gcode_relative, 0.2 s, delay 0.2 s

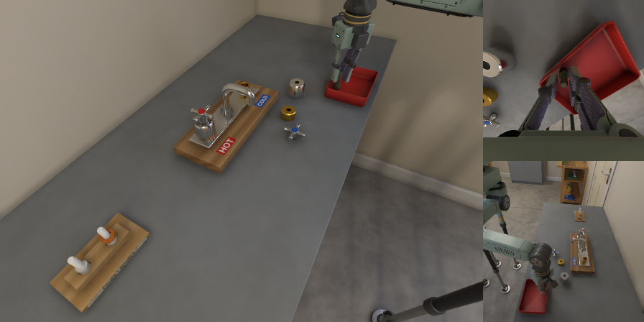R 629 -428 817, 0 0 -100, -58 -81 0, 20. Base. Camera 445 286 1243, 40 -50 -77, -80 -60 -3

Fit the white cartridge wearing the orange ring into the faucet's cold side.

G91 G1 X-0.1 Y-0.1 Z2.8 A0.0 B0.0 C0.0 S26.6
